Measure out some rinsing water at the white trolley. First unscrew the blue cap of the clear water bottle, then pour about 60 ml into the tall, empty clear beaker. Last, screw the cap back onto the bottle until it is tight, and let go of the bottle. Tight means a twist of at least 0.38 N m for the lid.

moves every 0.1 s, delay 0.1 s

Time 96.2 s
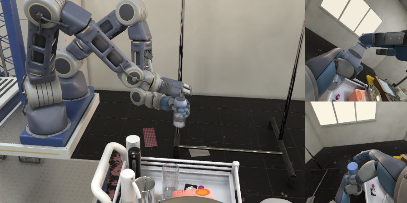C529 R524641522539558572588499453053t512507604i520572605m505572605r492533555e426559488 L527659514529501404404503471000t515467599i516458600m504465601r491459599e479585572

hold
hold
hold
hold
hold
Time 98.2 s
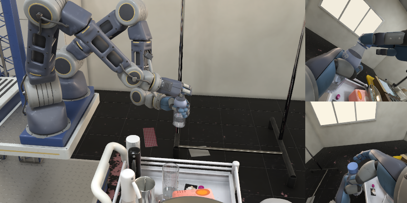C529 R524641522539558572588499453053t512507604i520572605m505572605r492533555e426559488 L527659514529501404404503471000t515467599i516458600m504466601r490460599e479585572

hold
hold
hold
hold
hold
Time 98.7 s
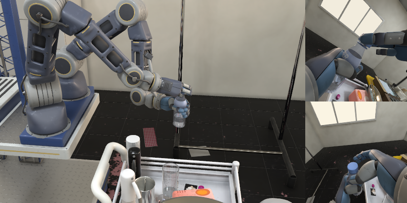C529 R524641522539558572588499453053t512507604i520572605m505572605r492533555e426559488 L527659514529501404404503471000t515467599i516458600m504466601r490460599e479585572

hold
hold
hold
hold
hold
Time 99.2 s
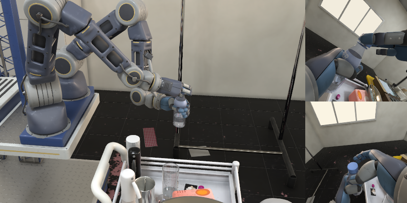C529 R524641522539558572588499453053t512507604i520572605m505572605r492533555e426559488 L527659514529501404404503471000t515467599i516458600m504466601r490460599e479585572

hold
hold
hold
hold
hold
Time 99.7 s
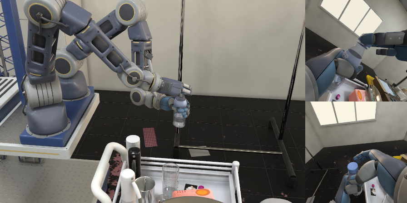C529 R524641522539558572588499453053t512507604i520572605m505572605r492533555e426559488 L527659514529501404404503471000t515467599i516458600m504466601r490460599e479585572

hold
hold
hold
Li501514493m501509495
hold
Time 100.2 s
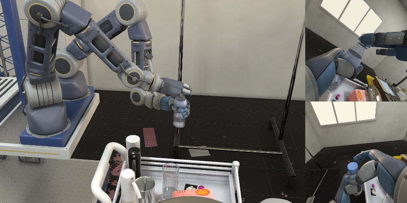C529 R524641522539558572588499453053t512507604i520572605m505572605r492533555e426559488 L527659514529501404404503471000t515467599i516458600m504466601r490460599e479585572

hold
hold
hold
hold
hold
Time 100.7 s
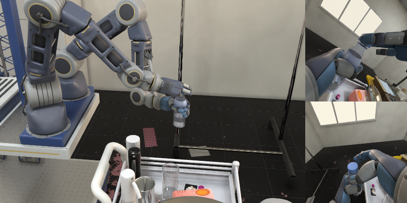C529 R524641522539558572588499453053t512507604i520572605m505572605r492533555e426559488 L527659514529501404404503471000t515467599i516458600m504465602r490460599e479585572

hold
hold
hold
hold
hold
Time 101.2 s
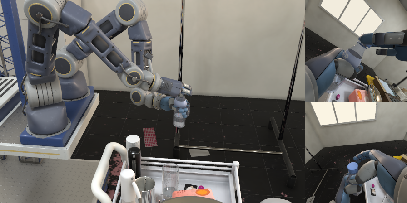C529 R524641522539558572588499453053t512507604i520572605m505572605r492533555e426559488 L527659514529501404404503471000t515467599i516458600m504465602r490460599e479585572

hold
hold
hold
hold
hold
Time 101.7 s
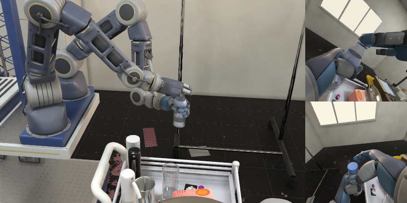C529 R524641522539558572588499453053t512507604i520572605m505572605r492533555e426559488 L527659514529501404404503471000t515467599i516458600m504465602r490460599e479585572

hold
hold
hold
hold
R500500499t501506500i500497500m500498500
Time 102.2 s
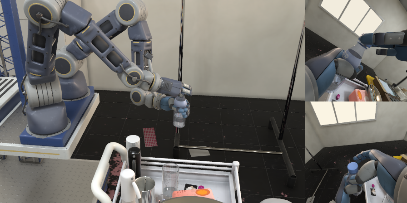C529 R524641522539558572588499453053t512507604i520572605m505572605r492533555e426559488 L527659514529501404404503471000t515467599i516458600m504465602r490460599e479585572

R501500499t502521498i499490500m500491499r500501498
R501500499t501506500i500495500m500495500r500500501
Rt500503500i500495500m500496500r500500501
Rt499496501i500495500m500496501 L499499501499500500500
Ri500495500
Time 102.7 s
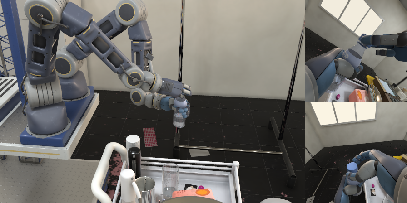C529 R524641522539558572588499453036t513517604i520565605m505566605r492534555e426560487 L527659514529501404404503471000t515467599i516458600m504465602r490460599e479585572

Ri500495500m500496500
Ri500495500m500495500
Ri500495500m500495500
Ri500495500m500495500
Ri501500500m500495500
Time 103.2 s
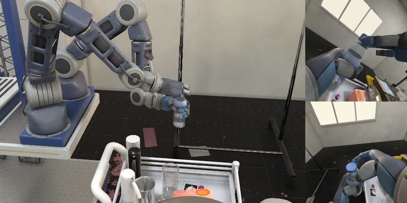C529 R524641522539558572588499453031t512514605i520557605m505558605r492534556e426560487 L527659514529500404404503471000t515467599i516458600m504465602r490460599e479585573

Ri500501500m500495500
Rm500497500
R499499501t502524494i498488497m500490496r500500499
Rt505543481i497477491m499481489r500500497
Rt508551469i496472487m499474484
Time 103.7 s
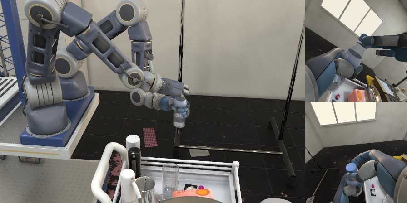C529 R524641522539558572588499453026t512517605i520555605m505554606r492534556e426560488 L527659514529500404404503471000t515467599i516458600m504465602r490460599e479585573

Rt508549470i496472486r500500498
R500498500500502500500t507547472i495471486m503477486r500500498
R499498502500511500500r500500498
R498498503500520499500t507548469i495469484m500476485r500500498
R498498502500525499500m500475485r500500498
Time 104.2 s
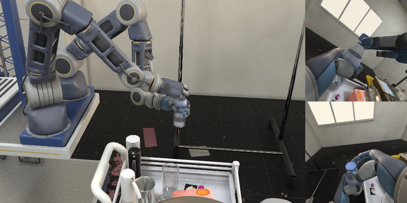C529 R524642522542558570585500448021t512520604i521555606m503553605r492534552e426558492 L527659514529500404404503471000t515467599i516458600m504465602r490460599e479585573

R498497502500526499500t508547470r500500498
R499497502499526499500
R500497502499527499500t510545472i495468483m499473483r500501498
R499498502499526499500
R500499502498517499500 L497499498t502463474m501510494
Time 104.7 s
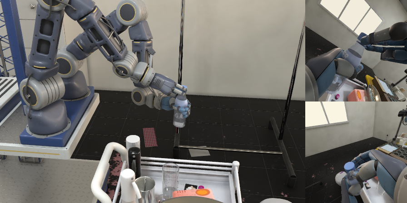C529 R524641522568558544554501416017t509523603i520555606m505551605r492534549e426554512 L528659514528500404404502472000t517467599i516457600m504465601r490461599e479585573

Rt511542472i494467482m499483491r500501499
R502499500499502499500t510539476i494467483m499492496
Rt511541474i494465482m499491495
Rt511542472i492464480m499489493
Rt511543473
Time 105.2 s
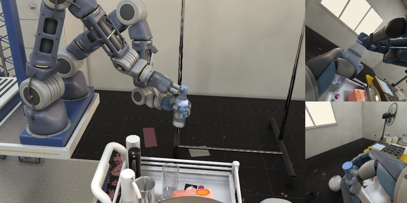C529 R523642522574558533541500409003t510528602i520553606m504535599r492536547e428554515 L528659514528500404404501472000t517466599i516456600m504466601r491461599e479585573

Rt510540476i492465481m499491494
R503498502t510539477i492466482
Rt509536481i492468484m499494496r500500501
Rt508532485i493471485m500496497
R503499502t508528488i494473487m500498498
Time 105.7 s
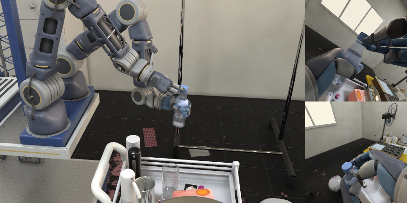C529 R523641522574558533541500409003t511527603i521551607m504534599r492536547e427554515 L528659515528500404404500472000t517466599i516456600m504466601r491461599e479585573

Rt508523492i494475489m500499500r500500501 Lt500463474
Rt508518494i495478491m500502501r500499502
Rt508513497i496481493m501504503r500499502
Rt506509498i496485495m501506503r500499502
Rt505507499i497487496m501505503r500500502
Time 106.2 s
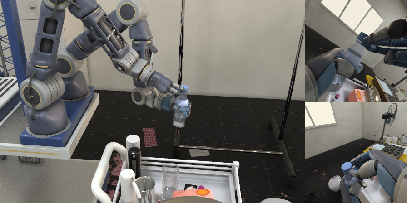C529 R523641522574558533541500409006t511525604i522551607m504536601r492535550e427554515 L528659515528500404404500472000t516466599i516456600m504466601r491461599e479585573

hold
Rr500500502
Rt505510498
Rm500505503
hold
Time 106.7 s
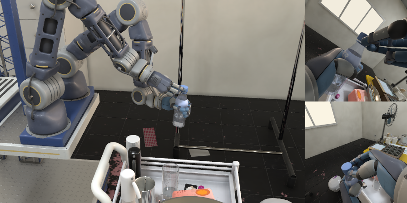C529 R523641522574558533541500409008t511524605i521551607m505537601r492535552e427554515 L528659515528500404404500472000t516466599i516456600m504466601r491461599e479585574

hold
hold
hold
hold
hold
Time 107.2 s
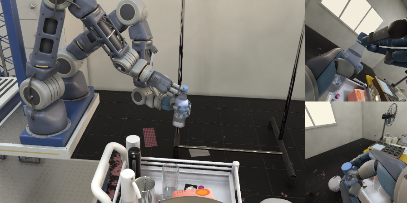C529 R523641522574558533541500409008t511524605i521551607m504537601r492535553e427554515 L528659515528499404404500472000t516466599i516456600m504466601r491461599e479585574

hold
hold
hold
hold
hold
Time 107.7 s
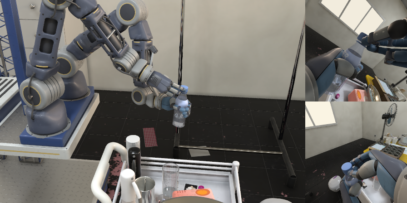C529 R523641522574558533541500409008t511524605i521551607m504537601r492535553e427554515 L528659515528500404404500472000t516466599i516456600m504466601r491461599e479585574

Lt500463474i501516492
hold
hold
hold
hold
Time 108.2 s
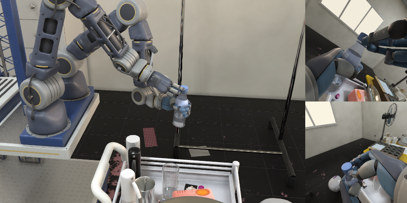C529 R523641522574558533541500409008t511524605i521551607m504537601r492535553e427554515 L528659515528499404404500472000t516466599i516457600m504466601r491461599e479585574

hold
hold
hold
Rt506510498m501506504
hold
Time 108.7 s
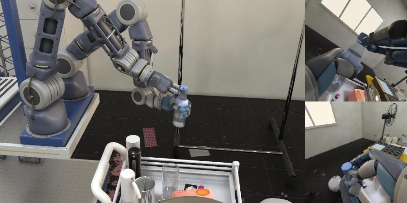C529 R523641522574558533541500409008t511524605i521551607m504537601r492534553e427554515 L528659515528499404404500472000t516466599i516457600m504466601r491461599e479585574

hold
hold
hold
hold
hold
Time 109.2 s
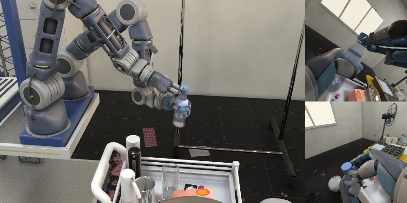C529 R523641522574558533541500409008t511524605i521551607m505537601r492535553e427554515 L528659515528500404404500472000t516466599i516457600m504466601r491461599e479585574

hold
hold
hold
hold
hold
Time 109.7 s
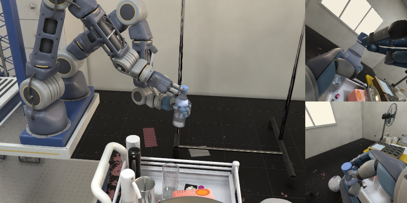C529 R523641522574558533541500409008t511524605i521551607m505537601r492535553e427554515 L528659515528500404404500472000t516466599i516457600m504466601r491461599e479585574

Lt499463474r500500501
hold
hold
Lr500503499
hold
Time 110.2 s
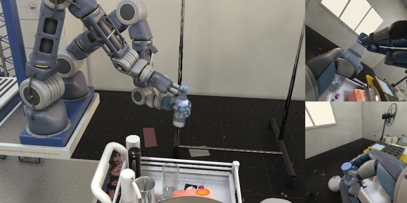C529 R523641522574558533541500409008t511524605i521551607m505537601r492534553e427554515 L528659515528499404404500472000t515466599i516457600m504466601r490460600e479585574

hold
hold
hold
Lt500463475m501509495r501503499
hold
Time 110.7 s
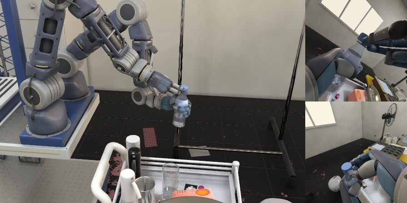C529 R523641522574558533540500409008t511524605i521551607m505537601r492535553e427554515 L528659515528499404404500472000t514466599i516457600m504466601r490461600e479585574

hold
hold
hold
hold
hold
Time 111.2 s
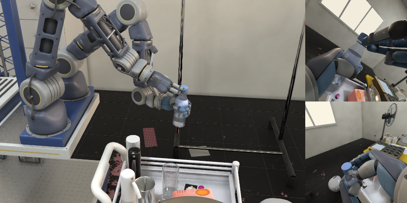C529 R523641522574558533540500409008t511524605i521551607m505537601r492534553e427554515 L528659515528499404404500472000t514466599i516457600m504466602r491461600e479585574

hold
hold
Rt504507499i498491497m500505503
Rt501502500i499497500m500501501
Rt500499500i500501500m500501500
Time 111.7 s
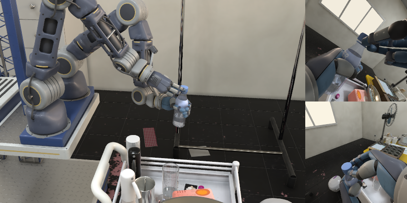C529 R523641522574558533540500409008t511524605i521551607m505537601r492535553e427554515 L528659515528499404404500472000t514466599i516457600m504466602r491461600e479585574

Rt500497500i500503500m500504501
Rt501495500i499505499m501508502
Rt503483499i499519496m501525503r500500501
Rt504476498i500525494m501535504r500499502
Rt502485499i499517496m500543504 L496499498
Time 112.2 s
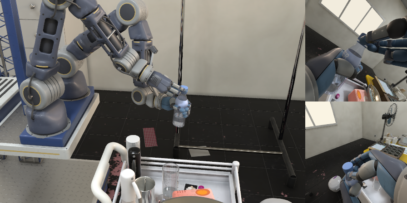C529 R523642522574558533541499409020t511517605i520559607m505541598r492534553e428554515 L528659515528500404404501472000t514466600i516457600m504466602r491461600e479585573

Rt500499500i499504500m500541503r500500502
Ri499496502m500513501r500500501
Rt500505500m500493502
Rm500487502
Rt500501500m500491501
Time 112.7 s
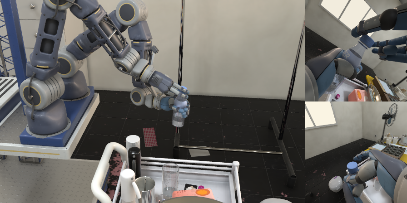C529 R524641522575558533541499409057t512507604i519572605m505580604r492534555e429554514 L527659514529500404404502471000t513467599i516457599m504466602r491461600e479585573

hold
hold
hold
hold
Lt503463474i500515493m501509494
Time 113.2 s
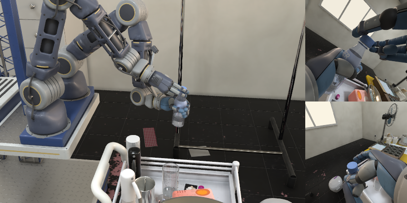C529 R524641522575558533541499409051t513507604i519571605m505571605r492534555e428554515 L527659514529500404404503471000t513467599i516457599m504466602r491461600e479585572

hold
hold
hold
hold
hold
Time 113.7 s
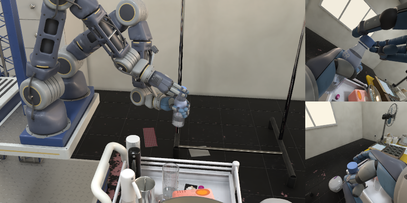C529 R524641522575558533541499409051t513507604i519571605m505571605r492534555e428554515 L527659514529500404404503471000t513467599i517457600m504466601r491461600e479585573

hold
hold
hold
hold
hold
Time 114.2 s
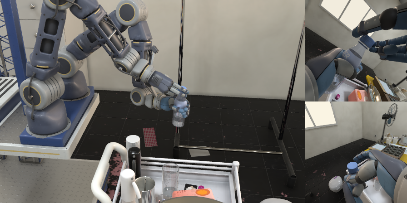C529 R524641522575558533541499409051t513507604i519571605m505571605r492534555e428554515 L527659514529500404404503471000t513467599i517457600m504466601r491461600e479585573

hold
hold
hold
Lt504463475m501508496r500504498
hold
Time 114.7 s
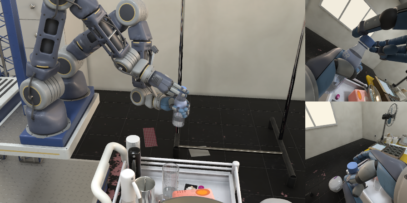C529 R524641522575558533541499409051t513507604i519571605m505571605r492534555e428554515 L527659514529500404404503471000t513467599i517457600m504466601r491461600e479585573

hold
hold
hold
hold
hold
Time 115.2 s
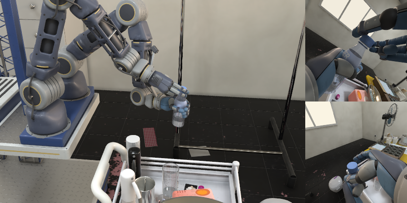C529 R524641522575558533541499409051t513507604i519571605m505571605r492534555e428554515 L527659514529500404404503471000t514467600i517457600m504465602r490462599e479585573

hold
hold
Lt504463474m501509494r501504498
hold
hold
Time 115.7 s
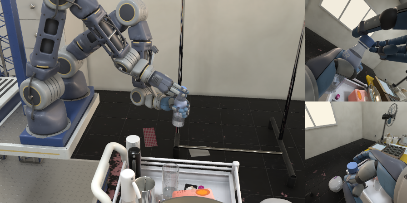C529 R524641522575558533541499409051t513507604i519571605m505571605r492534555e428554515 L527659514529500404404503471000t514467600i517457600m504465602r490462599e479585573

hold
hold
Lr500503499
hold
hold
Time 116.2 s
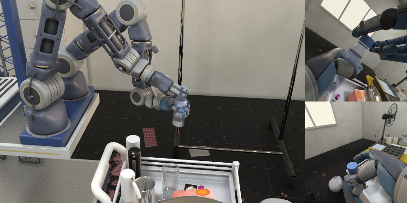C529 R524641522575558533541499409051t513507604i519571605m505571605r492534555e428554515 L527659514529500404404503471000t514467600i517457600m504466601r490462599e479585573

hold
Lm501508496r501504498
hold
hold
hold
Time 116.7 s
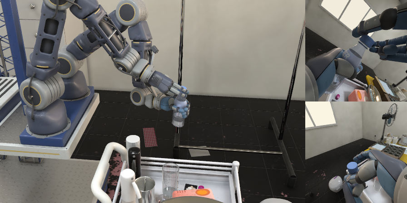C529 R524641522575558533541499409051t513507604i519571605m505571605r492534555e428554515 L527659514529500404404503471000t514467600i517457600m504465602r490462599e479585573

hold
hold
hold
Lm501509494r500503499
hold
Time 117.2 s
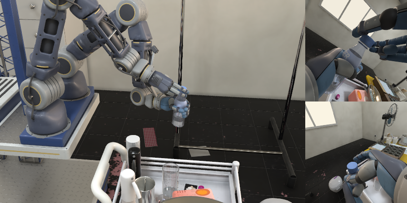C529 R524641522575558533541499409051t513507604i519571605m505571605r492534555e428554515 L527659514529500404404503471000t514467600i517457600m504465602r490462599e479585573

hold
Lt505463474m501508495r501504498
hold
hold
hold
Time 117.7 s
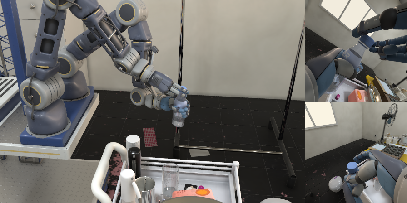C529 R524641522575558533541499409051t513507604i519571605m505571605r492534555e428554515 L527659514529500404404503471000t514467600i517457600m504466601r490462599e479585573

hold
hold
hold
hold
hold
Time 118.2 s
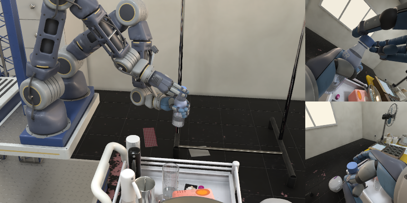C529 R524641522575558533541499409051t513507604i519571605m505571605r492534555e428554515 L527659514529500404404503471000t514467600i517457600m504466601r490462599e479585573

hold
R501499499503499502500t500502500i501498500m500498500
R502498498505498504500t500506500i500498500
R501498498504499504500t501517498i500492499m500493499r500500498
Rt500505500i500495500m500495500r500500501
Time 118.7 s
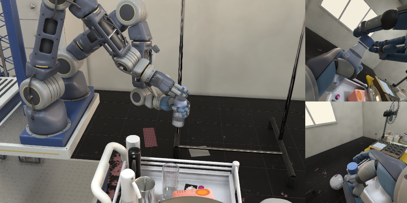C529 R525641522572559536542504409048t513510604i520570605m505570605r492534555e427554514 L527659514529500404404503471000t514467600i517457600m504466601r490462599e479585573

R499499500500500500500t500503500i500495500m500496500r500500501
Rt500496501i500496500m500496501r500500501
Ri500495500m500496501
Ri500496500m500496500
Rt500499500i500496500m500495500
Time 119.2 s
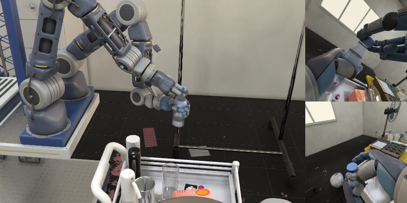C529 R525641522572559537542506409034t513515604i520561605m505562605r492534556e427554514 L527659514529500404404503471000t515467600i517457600m504466601r490462599e479585573

Ri500496500m500495500 Lt504462473m501507496
Ri500496500m500495500
Ri501500500m500495500
Rt501513498i499495499m500495498r500500499
Rt502526493i498489496m500490495r500500497
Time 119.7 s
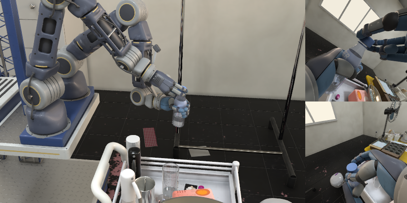C529 R525641522572559537542506409030t513514604i520557605m505556606r492534556e427554514 L527659514529500404404503471000t514467600i517457600m504466601r490462599e479585573

Rt503534487i498484494m500485492
Rt503531488r500500497
Rt503532488i498483494m499483493
Rr500500498
Rt503532487r500500498
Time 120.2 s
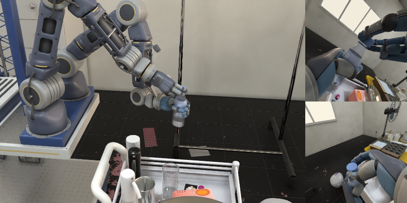C529 R525641522571560537542506409024t513519604i520555605m506555604r492534552e427554514 L527659514529500404404503471000t514467600i517457600m504466601r490462599e479585573

hold
Rr500500498
hold
hold
Rr500501498
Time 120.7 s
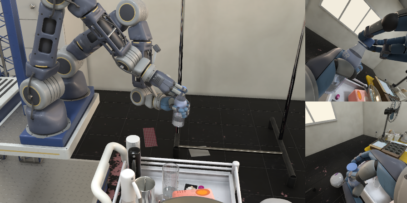C529 R525641522571560537542506409023t513519604i520555605m505555605r492534549e427554514 L527659514529500404404503471000t514467600i517457600m504466601r490462599e479585573

hold
hold
hold
Rr500501500
hold
